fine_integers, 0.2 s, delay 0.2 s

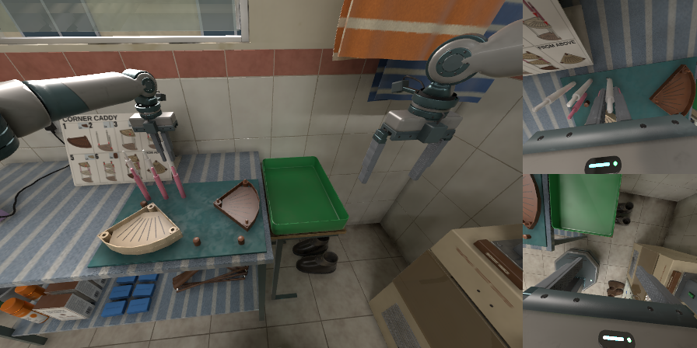R 476 -369 267, 0 0 -100, 0 -100 0, 128. L 752 289 173, 1 0 -100, -1 -100 0, 17. Base. Camera 141 -8 582, 76 -7 -64, -9 -100 0
47608,-36931,26665,-31405,-5,38,12800,75160,28872,17349,31379,-123,81,1727,0,0,0

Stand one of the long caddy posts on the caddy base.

47600,-36992,26649,-31390,-5,33,12800,70496,20042,19840,31396,-134,56,0,1,1,1
